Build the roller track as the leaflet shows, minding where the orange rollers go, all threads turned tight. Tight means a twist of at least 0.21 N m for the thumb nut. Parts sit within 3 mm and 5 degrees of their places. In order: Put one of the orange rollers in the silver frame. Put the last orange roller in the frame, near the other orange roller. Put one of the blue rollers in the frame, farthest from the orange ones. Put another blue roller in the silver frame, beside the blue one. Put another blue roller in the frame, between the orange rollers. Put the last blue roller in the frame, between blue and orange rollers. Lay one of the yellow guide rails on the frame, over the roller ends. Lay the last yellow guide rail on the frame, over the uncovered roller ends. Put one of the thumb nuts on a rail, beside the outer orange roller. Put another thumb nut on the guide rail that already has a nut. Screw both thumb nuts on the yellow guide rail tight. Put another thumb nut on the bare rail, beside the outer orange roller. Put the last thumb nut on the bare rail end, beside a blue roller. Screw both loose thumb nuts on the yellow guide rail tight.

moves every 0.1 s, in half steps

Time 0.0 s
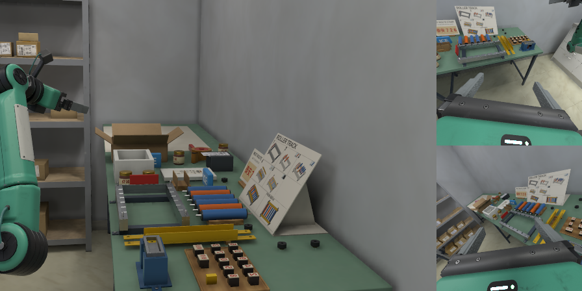C511 R405545597539528588586524455110e402608503 L306569661586548483476507403110e187596695

R496498499 L498498500
E508501
E528504
R498498498 E558507
L496498497 E591512
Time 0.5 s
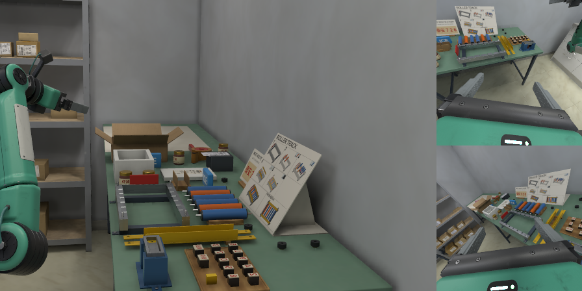C511 R405545597539528588586524455110e402608503 L306568661586548483476507403110e187596695

E621515
E644518
E658520
E662520
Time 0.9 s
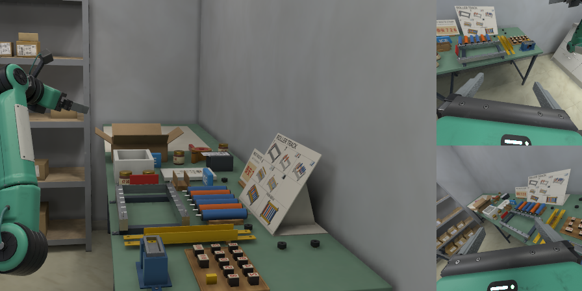C511 R405545597539528588586524455110e402608503 L306568661586548483476507403110e187596695

E655520
E637517
E611514
E578510
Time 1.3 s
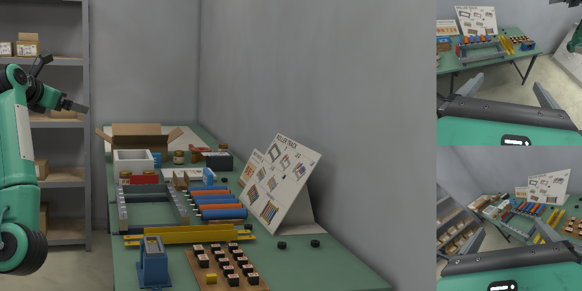C511 R405545597539528588586524455110e402608503 L306568661586548483476507403110e187596695

hold
hold
hold
hold
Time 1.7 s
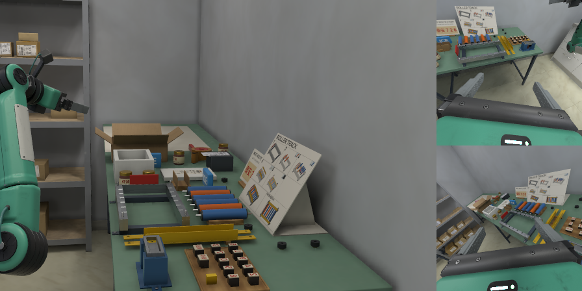C511 R405545597539528588586524455110e402608503 L306568661586548483476507403110e187596695

hold
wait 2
B501500498
B506500492
B514499482
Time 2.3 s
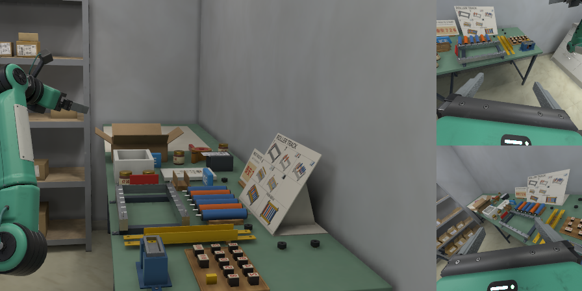C511 R405545596539528588585524454110e402608503 L307568661586548482476508403110e189596696

B523498470
B531498459
B538497449
B544496440
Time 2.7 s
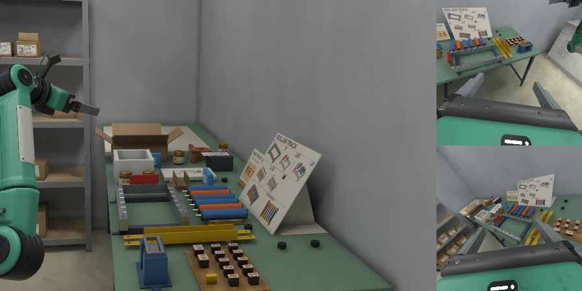C511 R416545590549528583580524445110e402608497 L326569665583548473465507407110e212596712

B550494432
B554494426
B558493422
B560493419
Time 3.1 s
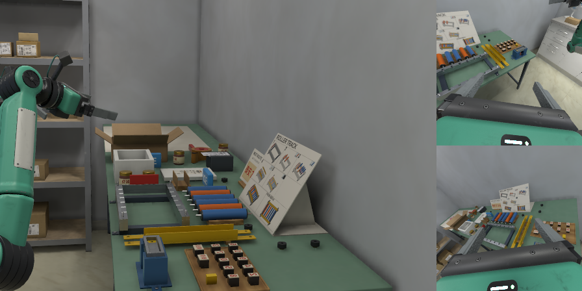C511 R433545573565528571567524429110e400608485 L360569666576548456447507416110e258596735

B561493417
B561493417
B559493419
B557493423
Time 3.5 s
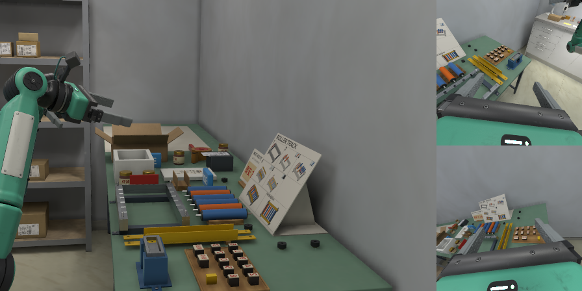C511 R448545551580528553548524416110e395608473 L399569658563548439428507431110e316596749

L496498498 B553494427
B548495434
B542496442
B536497452
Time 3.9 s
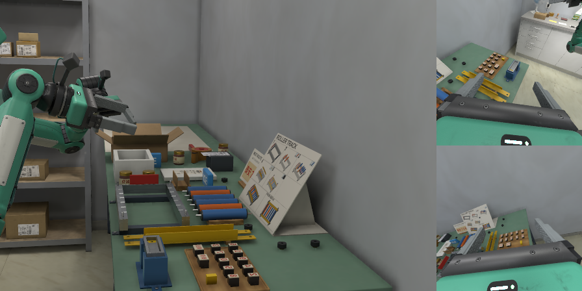C511 R456545530589528537531524408110e389608464 L429569644550548428416507446110e365596750

B529498462
B520499472
B512499483
hold
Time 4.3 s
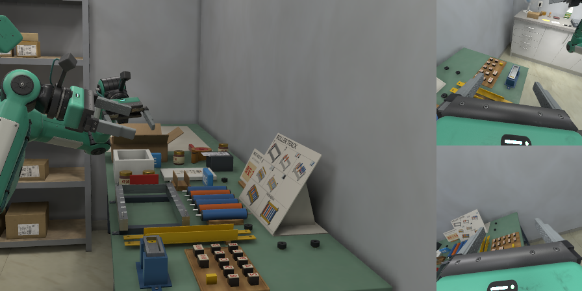C511 R458545520591528529523524406110e386608460 L441569636544548424412507454110e387596748

hold
hold
hold
hold
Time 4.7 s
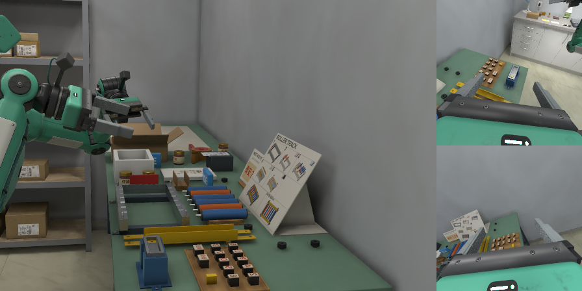C511 R458545520592528529523524406110e386608460 L441568636544548424412507454110e387596748

hold
hold
hold
hold
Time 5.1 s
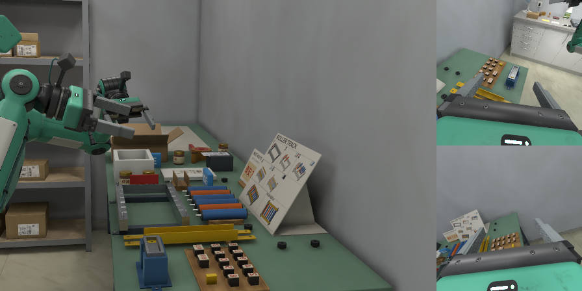C511 R458545520592528529523524406110e386608460 L441569636544548424412507454110e387596748

R499498507499498502500
R500500516493494505500
R499502528489490509500e510462488
R499504538485486514500e514448483
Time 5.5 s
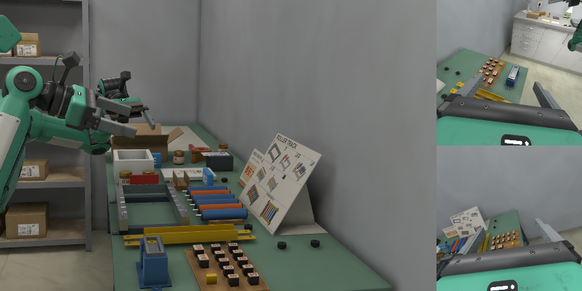C511 R458545523589532531525521406110e387604458 L441568636544548424412507454110e387596748

R499508544482484518500e511428478
R498514543476484522500e508414475
R492518538472484526500e504406474
R487522528473486532500e494392476
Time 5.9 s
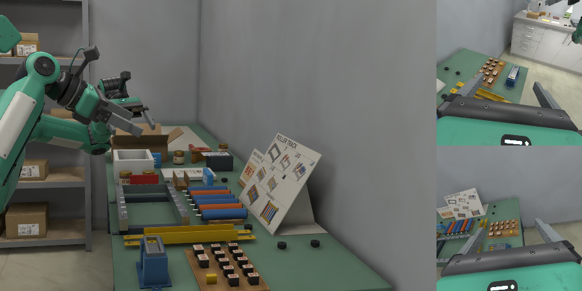C511 R458549531579551534533511406110e389587454 L441569636544548424412507454110e387596748

R481526516473490535500e481386479
R479528500473496535500e470388480
R473526485474500536500e462390486
R468522473479504537500e451392492
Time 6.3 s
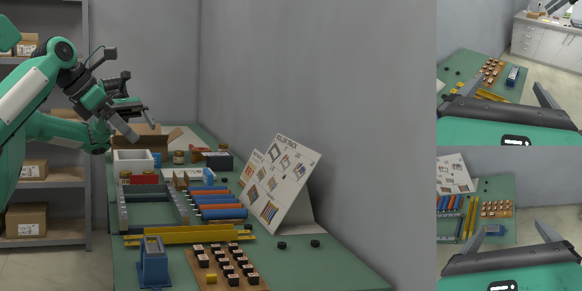C511 R455555531562575525535502407110e383565450 L441568636544548424412507454110e387596748

R466518463483508535500e439400495
R464512456485512532500e435408499
R462510455489514528500e438422505
R466506457492514525500e442436506
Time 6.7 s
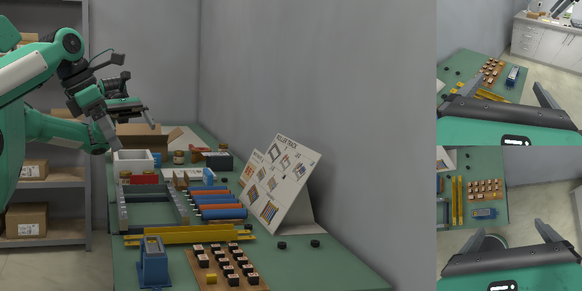C511 R448558523543589512528499404110e371547450 L441568636544548424412507454110e387596748

R469502463496512520500e451450508
R475502474498510514500e462464507
R483498483498506509500e478476505
R491498492e492486503
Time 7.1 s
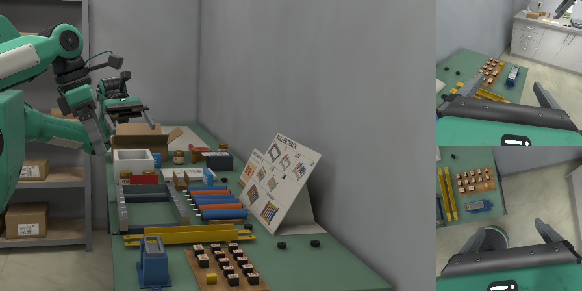C511 R443559516534594508521500402110e362539451 L441568636544548424412507454110e387596748

hold
hold
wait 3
R496498502
R493498502
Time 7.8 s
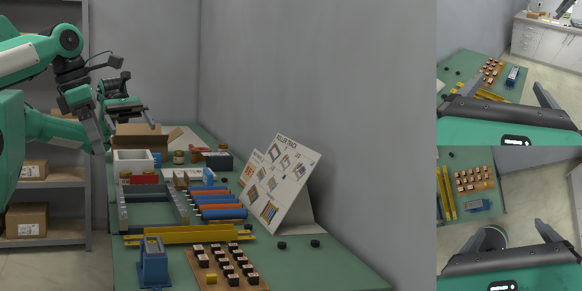C511 R443559516533594507521500402110e362538451 L441568636544548424412507454110e387596748

hold
hold
hold
R501500514501496498500 L507504511502494501460
R504504532501490498500 L520510523505488504460
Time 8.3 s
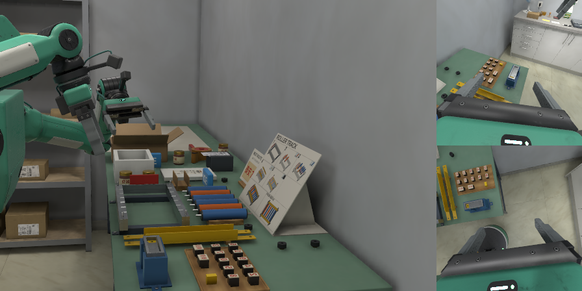C511 R443559517534594508522500403110e362538451 L441569637545548425412507452110e387596748

R510512562500480497500 L537518540509480508460
R516520585501470496500 L549524553512472510460
R521524605502464494500 L557528562514468512478
R521524613504460495500 L557530565514466512500
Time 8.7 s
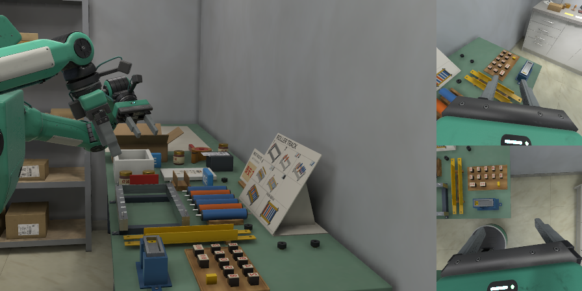C511 R446563533534593514540500408110e370531454 L451574646553557438422506438048e386593749

R522524616504460495500 L558528565512464513500
R522526616505460494500 L558530565512464513500
R522526616505458494500 L556528564511466515500
R520526615505458494500 L556528564510466516500
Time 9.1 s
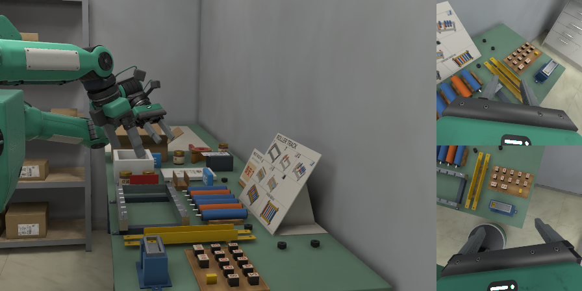C511 R451568556531592526564500423110e382514465 L464580660560568457439505421048e387591750

R520524615507460495500 L554528562508466515500
R520524615507460495500 L554530562508466515500
R519524613507458495500 L553528561507466516500
R520526615507458495500 L553528561506466518500
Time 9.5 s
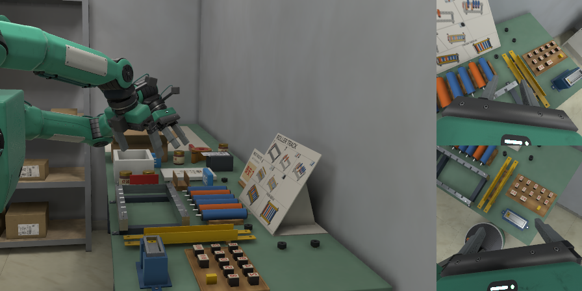C511 R456574580524590537583500445110e398505479 L476587673560577476459504409048e390589748

R520526612508460497500 L553528561506466518500
R520526612508460497500e598510573 L553526561503466518500
R520524612508460497500e598522573 L550526556501466517500
R518524611507460498500 L545526555501466517500
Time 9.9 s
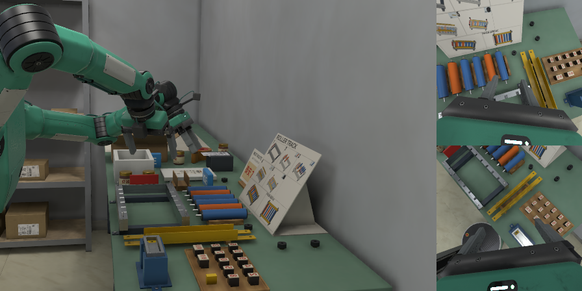C511 R460579600516588545594500467110e417505495 L486592684554584490479502402048e395587745

R517522607507462498500 L539526547501466517500
R515520597507464498500 L531526540500466518500
R511514570507474498500 L525526532498466517500
R506508542504484498500e541532532 L522526529497468516500
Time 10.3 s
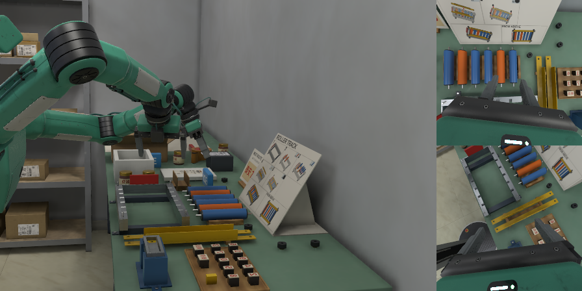C511 R464584621503586551600500493110e432511509 L494598694543590502503501400048e401585740

R502502520503492500500 L520530525497472513500
L522534527498478511500
L525550529
L529564530
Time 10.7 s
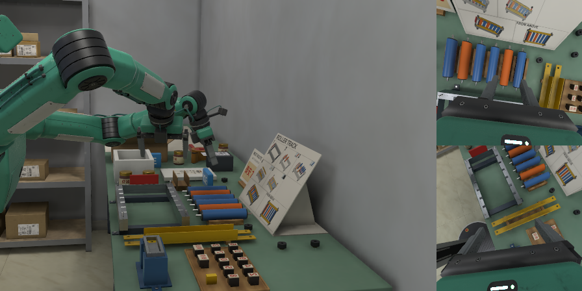C511 R464585625501585553600501498110e435513510 L500607700533594507522500402048e404586737

L526576528
L520580520
L511582512
L506578505
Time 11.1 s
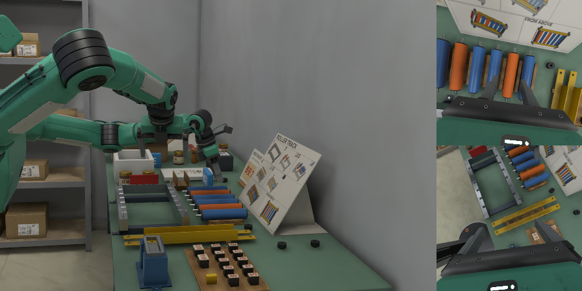C511 R464585625501585553600500498110e435513510 L505624705533594507521500402048e402593736

L502560501
L500538500
L497516500
hold
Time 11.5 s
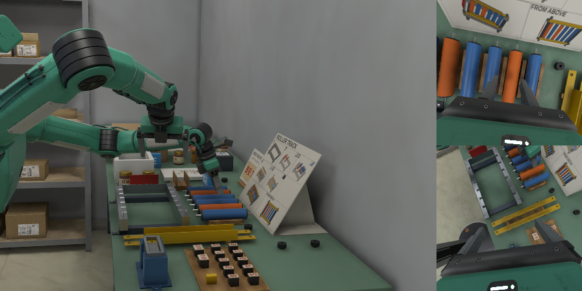C511 R464585625501585553600500498110e435513510 L505634705533594507521500402048e401597735

hold
hold
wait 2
R500498497 L497496497
L497494497
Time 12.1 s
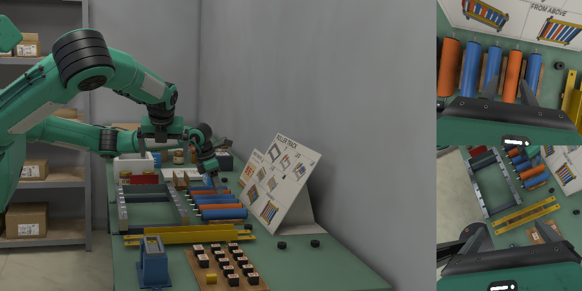C511 R465585625501585553600500498110e435514510 L505633705533594507521500402048e401597736

hold
hold
hold
L500508497500498500500
L501520493
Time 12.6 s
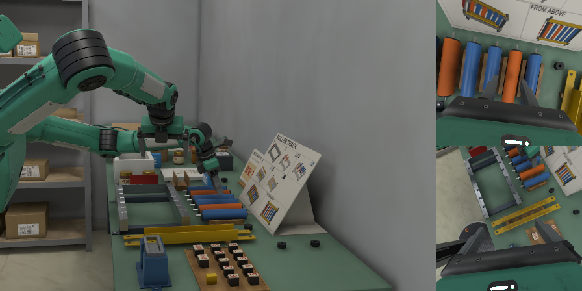C511 R465585625501585553600500498110e435514510 L505634705533594508522500402048e401597735

R497500497 L502538489
L503548487
L502550491
L501546496
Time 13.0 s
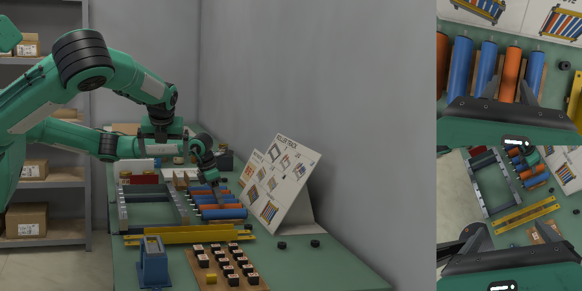C511 R465585624501585553600500498110e435514510 L506643703533594508522500402048e401601733

L498536499
L497526497
L498512499
hold
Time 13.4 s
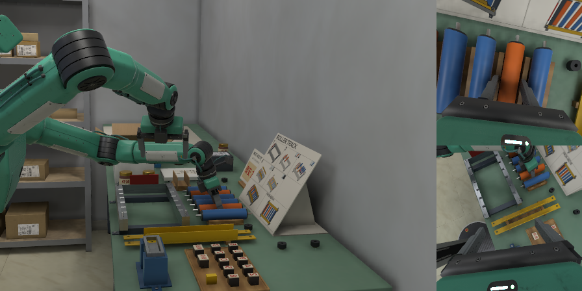C511 R465585624501585553600500498110e435514510 L506649703533594508522500402048e401603732

hold
L498498499500500500460
L497498500500500500460
L497496500500500500460
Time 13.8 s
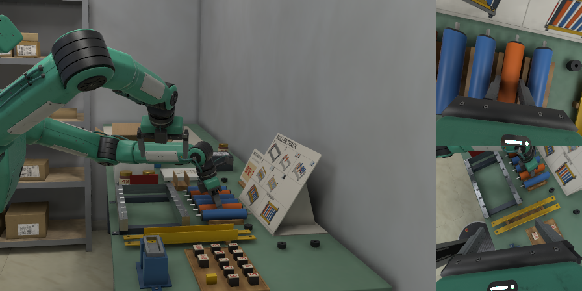C511 R465585624501585553600500498110e435514510 L506649703533594508522500402037e401603732

hold
hold
hold
L498484499
L498464499
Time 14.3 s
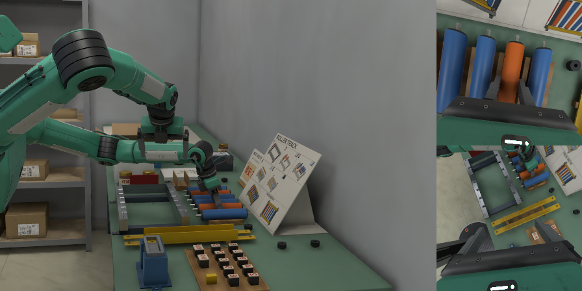C511 R465585624501585553600500498110e435514510 L506648703533594508522500402037e401603733

L498434499
L494410500
L479394506
L460398516
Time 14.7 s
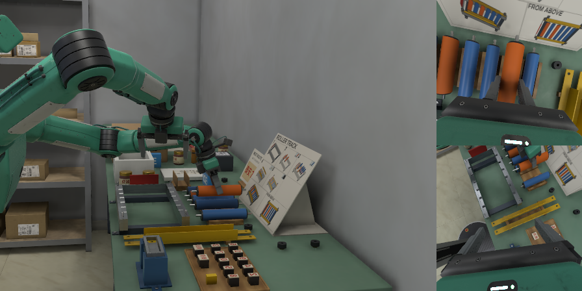C511 R465585624501585553600501498110e435514510 L504630704533594508522500402037e402596735

R497498500 L433426529
L408456540
L396482545
L392494547
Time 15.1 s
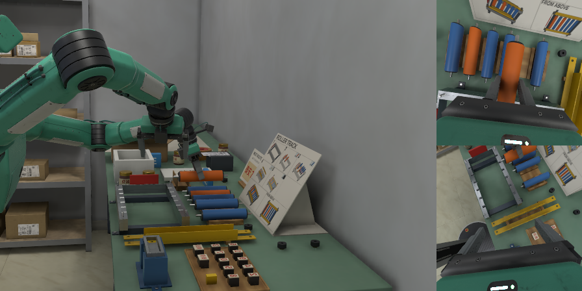C511 R464585625501585553600500498110e435514510 L486622712534594508522500402037e389593747

L390500545
L389500547
L392498547
L392498547
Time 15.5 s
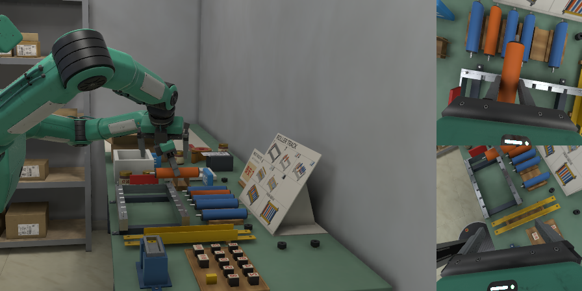C511 R465585625501585553600500498110e435514510 L464622722533594508522500402037e368592759

L390500545500500500500
L391502544
L400506543
L413514536
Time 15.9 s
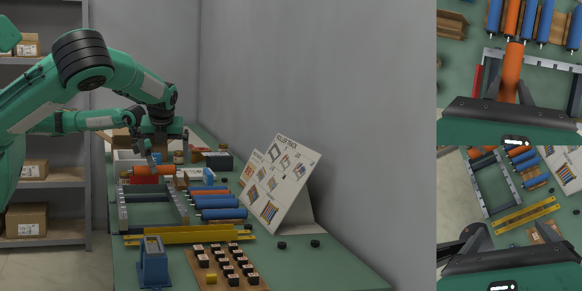C511 R464585625501585553600500498110e435514510 L443623731534594507522500402037e344585767

L437534525
L461552514
L482552506
L494538500
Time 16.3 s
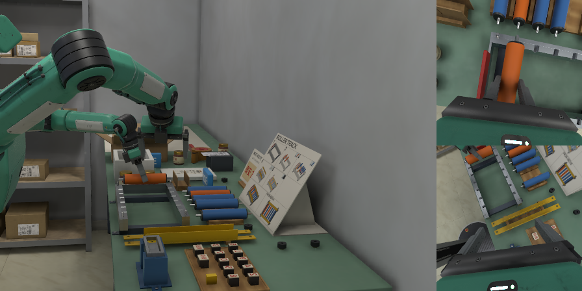C511 R465585625501585553600500498110e435514510 L436633734533594507522500402037e332581768

L498518499
hold
hold
L497496497
L498498496
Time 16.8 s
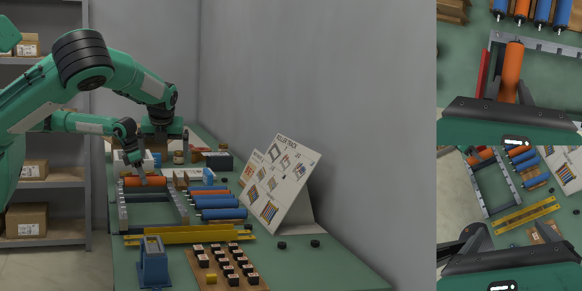C511 R464585625501585553600500498110e435514510 L436635734533594507522500402037e332581768

L500506494
L502516491
L501524493
L500526494
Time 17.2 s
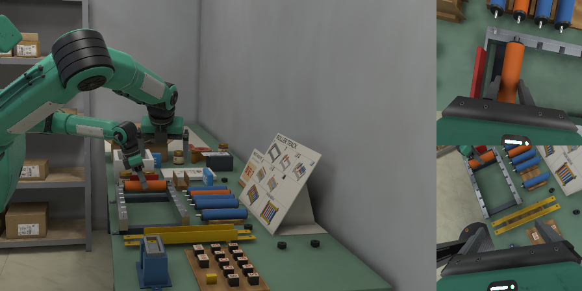C511 R465585625501585553600500498110e435514510 L436639733533594507522500402037e333583768

L498524496
L498520496500500500510
L497510497500500500507
hold
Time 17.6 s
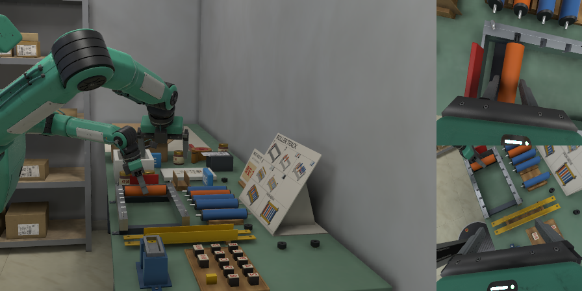C511 R464585625501585553600500498110e435514510 L436643733533594507522499402044e333584768

L498498499
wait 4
R498498496
R499496492498502499500
R503492484497504497500
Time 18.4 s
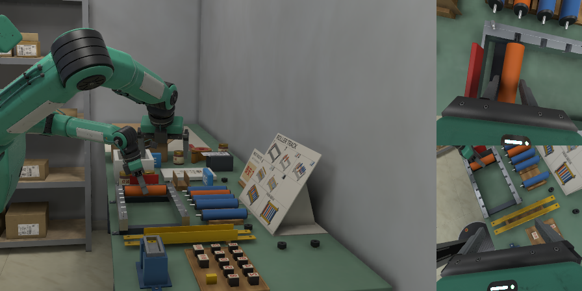C511 R465585624502585552600500497110e435513510 L436643733533594507522500402044e333584768

R507488474497506497500
R510484461494508498500
R513480448491512498500
R515474439490516497500
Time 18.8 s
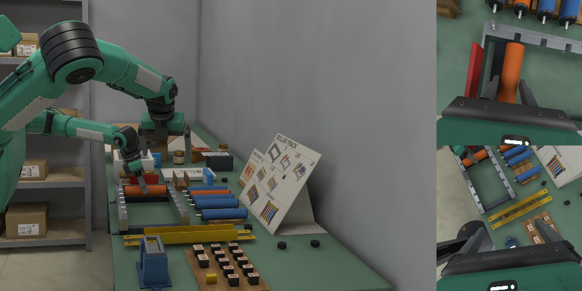C511 R467581616507588548599498490110e430510506 L436643733533594507522499402044e333584768

R516472432490518497500
R515468421488520495500
R515464412488524495500
R511460404488526495500
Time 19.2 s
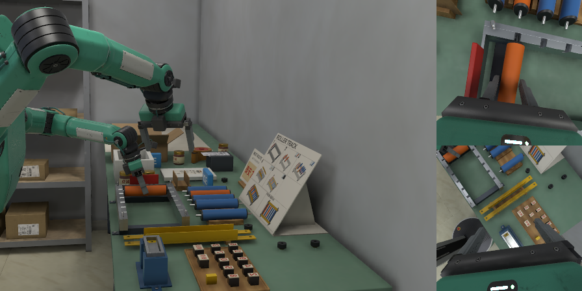C511 R471575599516591539597494475110e421505498 L436643733533594507522499402044e333584768

R508456399490528497500
R503454392490532497500
R498456388490534497500e425484452
R491458387491534498500e423490452
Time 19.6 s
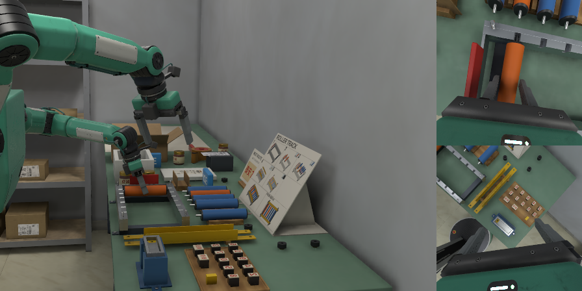C511 R471566577526592528588489455110e406502487 L436643733533594507522499402044e333584768

R484458386494536498500e422498449
R478460387496538499500
R473464387497538500500
R469470392497536500500
